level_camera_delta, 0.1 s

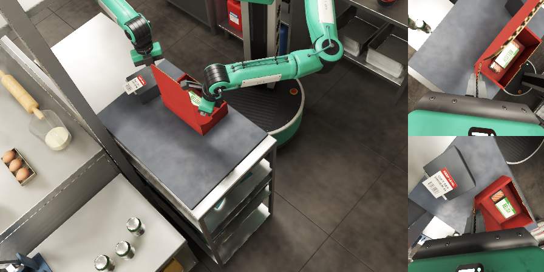R -348 1092 957, 4 99 -13, 96 0 27, 2. L -151 1092 759, -31 94 9, 28 0 96, 2. Base. Camera 2161, -12 85 51, 99 14 0

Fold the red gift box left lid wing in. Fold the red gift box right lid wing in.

R509500501500528500498 L501500509500472500498 B500500500
